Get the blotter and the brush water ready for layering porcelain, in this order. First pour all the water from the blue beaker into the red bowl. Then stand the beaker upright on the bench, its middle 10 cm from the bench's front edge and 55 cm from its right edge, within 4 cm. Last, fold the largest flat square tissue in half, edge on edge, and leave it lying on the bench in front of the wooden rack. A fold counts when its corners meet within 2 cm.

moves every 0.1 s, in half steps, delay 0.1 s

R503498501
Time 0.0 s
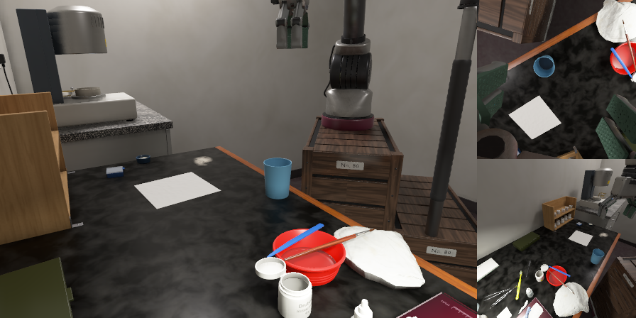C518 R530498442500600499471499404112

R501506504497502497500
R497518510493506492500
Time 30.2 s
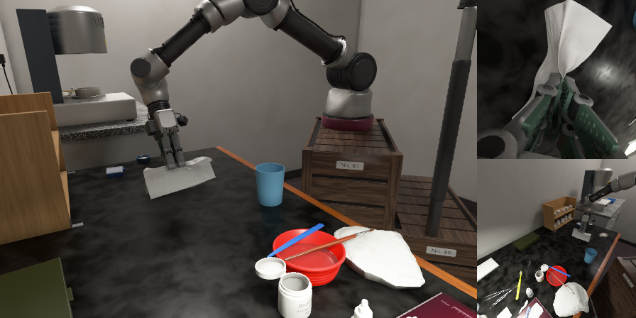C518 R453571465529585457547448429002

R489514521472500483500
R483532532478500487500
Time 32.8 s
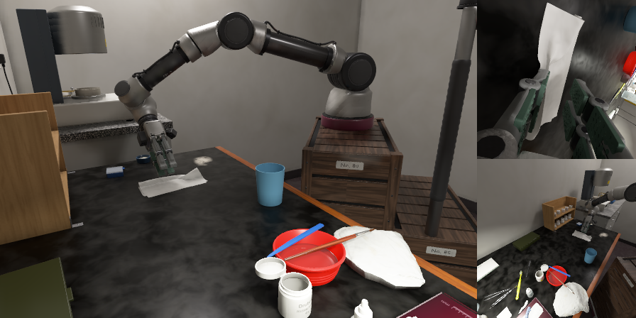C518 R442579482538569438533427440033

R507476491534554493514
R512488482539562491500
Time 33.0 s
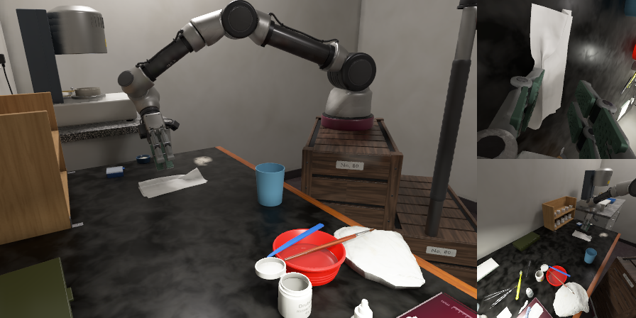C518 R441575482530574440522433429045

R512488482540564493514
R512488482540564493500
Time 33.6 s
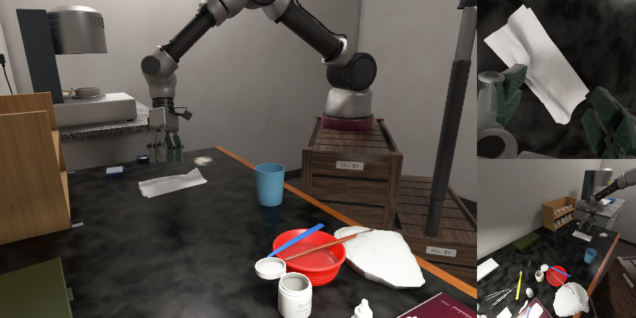C518 R445573477504593465461469413083

R515490483540562493512
R513490484538558494500
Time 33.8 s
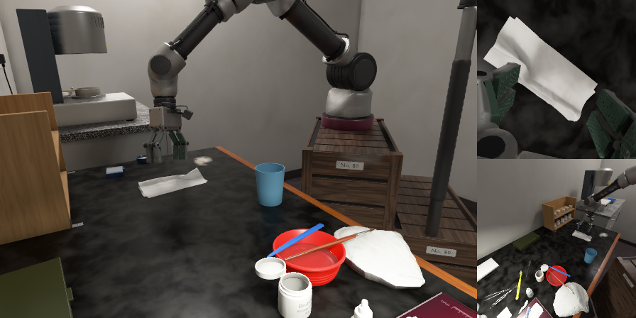C518 R446572475500597478441482421095

R510490487535552495505
R509492490526538496500
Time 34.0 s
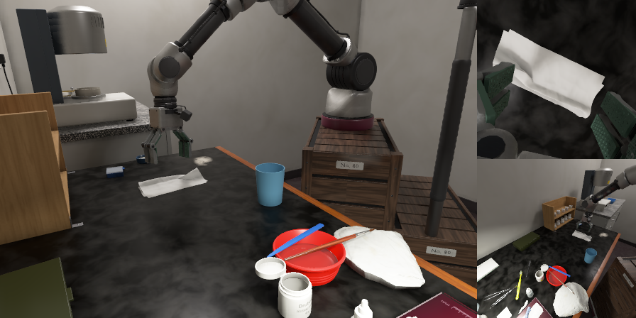C518 R447571473499600490426493433104

R507494495516526498500
R506496498508512499500
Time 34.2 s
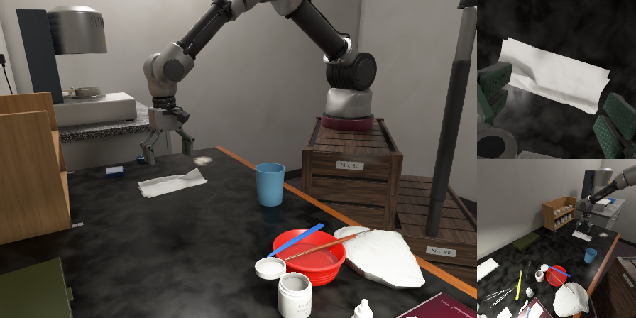C518 R448571472500600498418499442106

R503496501
hold
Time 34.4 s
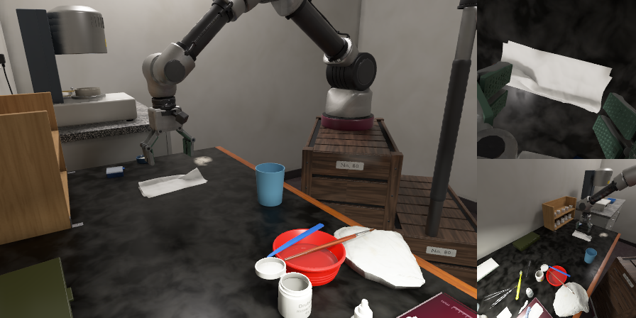C518 R448570472500600501416501445106

hold
R503512503
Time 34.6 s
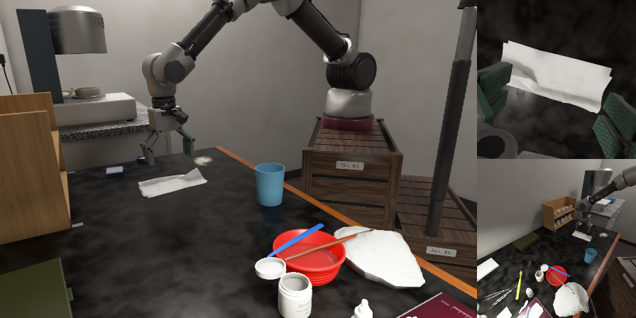C518 R448570472500600501416501445106

R505528507
R506546510
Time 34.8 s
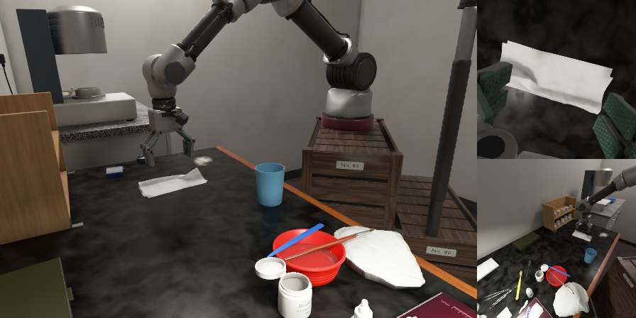C518 R448572472500600501416501445106

R505552513
R503550518
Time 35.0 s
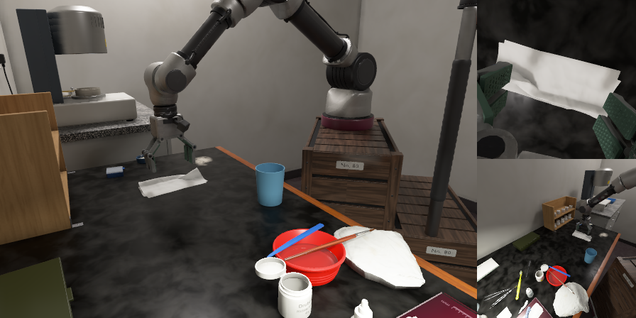C518 R448578473500600501416501445106

R497540520
R493528522
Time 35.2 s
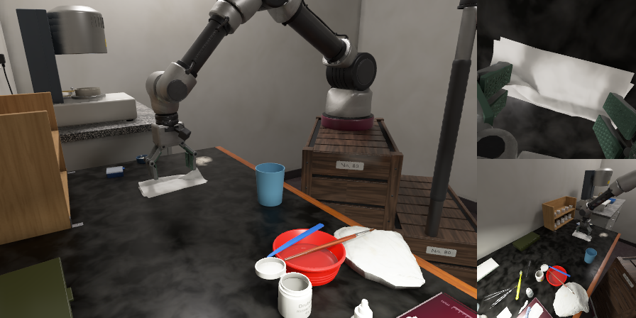C518 R448583475501600501416501445106

R491522521
R489518521
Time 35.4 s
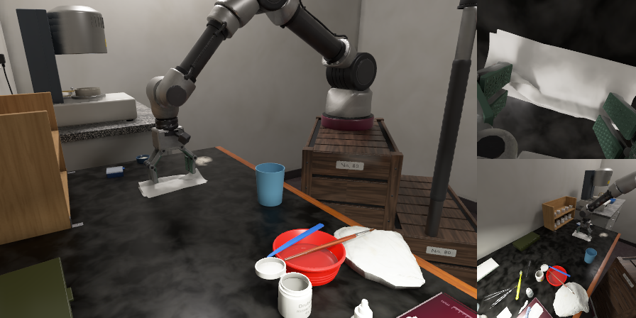C518 R447586477500600501417501445106

R487518522
R489516521
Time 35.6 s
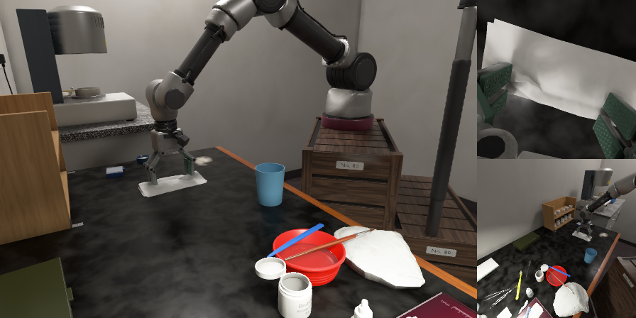C518 R446588479500600501416501445106

R491514516
R494510513
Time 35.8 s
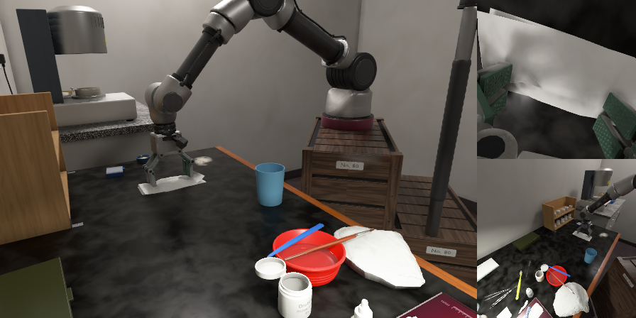C518 R444590481500600501417501445106

R495508510
R499504509
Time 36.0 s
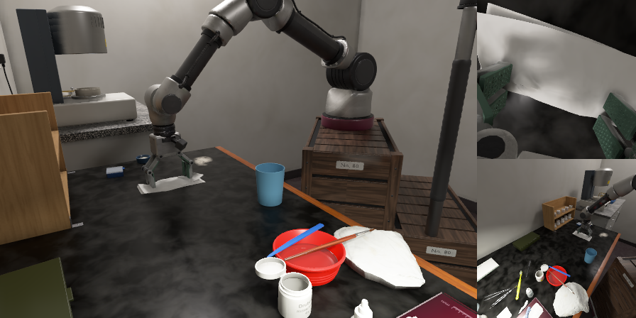C518 R444591482500600500417500445106

hold
R503502503
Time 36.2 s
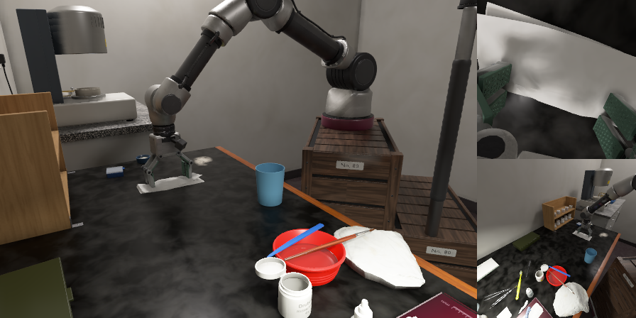C518 R443592483500600500417500445107

hold
hold
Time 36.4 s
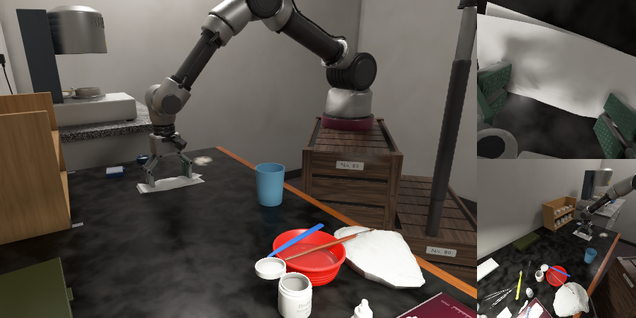C518 R443592483500600500417500445107

R503486501
R504464500
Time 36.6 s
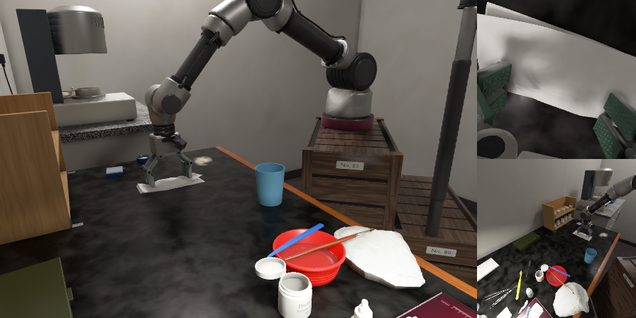C518 R443591483500600500417500445107

R506432498
R508408493500500500503
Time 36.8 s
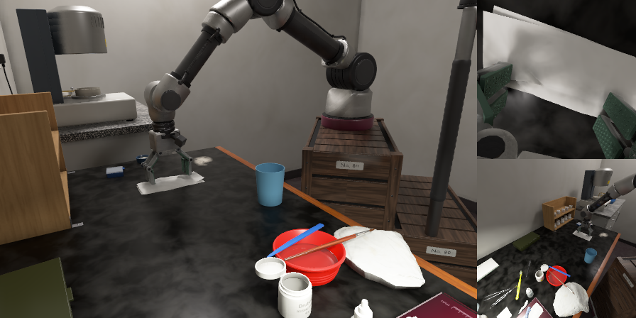C518 R443587483500600501417500445106

R515394479
R523394465500500500505
